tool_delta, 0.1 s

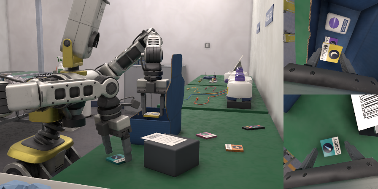R -70 309 885, 15 98 14, 69 0 -73, 82. L 41 230 1106, 0 100 0, 96 0 -28, 55. Base. Camera 332, 0 15 99, 100 0 0

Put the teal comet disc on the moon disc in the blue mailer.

R498500508500500500500 L500500547500500501496 B500500500
